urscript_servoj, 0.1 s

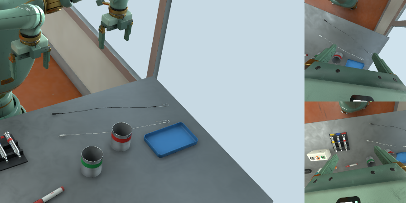R joints 135 20 -98 88 -97 118 -153, 469 -72 308, 0 0 -100, 0 100 0, 110. L joints 140 54 -104 100 164 -131 94, 459 294 302, 0 0 -100, 0 100 0, 110. Torso joints 272. Camera 1694 -767 1385, -52 56 -64, 64 76 14
servoj([2.3620, 0.3574, -1.7104, 1.5326, -1.7010, 2.0654, -2.6744]) # right
rq_move(0) # right
servoj([2.4380, 0.9349, -1.8096, 1.7383, 2.8600, -2.2936, 1.6491]) # left
rq_move(0) # left
set_torso([0.272])

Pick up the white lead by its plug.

servoj([2.3633, 0.3581, -1.7105, 1.5327, -1.7003, 2.0668, -2.6756]) # right
servoj([2.4397, 0.9340, -1.8103, 1.7382, 2.8624, -2.2945, 1.6503]) # left
rq_move(93) # left
